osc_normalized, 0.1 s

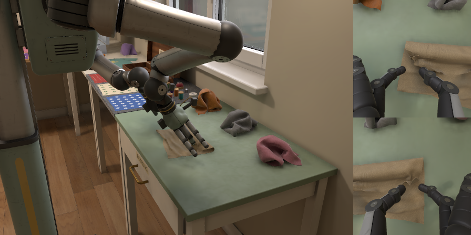R 424 -82 812, 51 -1 -86, -5 -100 -1, 25, tips 0 -23 145, 23 101 131, 0 21 147, -23 102 130. L 426 92 811, 53 3 -85, 0 -100 -3, 26, tips 0 23 145, 23 -100 132, 0 -21 147, -23 -101 131. Base. Camera -33 -996 1327, 38 84 -39, 91 -41 -1

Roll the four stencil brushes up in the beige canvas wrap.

[-0.002, 0.000, 0.052, 0.035, 0.050, -0.072, 0.60, 0.000, 0.000, 0.000, 0.000, 0.000, 0.000, 0.000, 0.000, 0.000, 0.000, 0.000, 0.000, -0.011, 0.038, 0.050, 0.000, 0.000, 0.000, 0.59, 0.000, 0.000, 0.000, 0.000, 0.000, 0.000, 0.000, 0.000, 0.000, 0.000, 0.000, 0.000, 0.000, 0.000, 0.000]
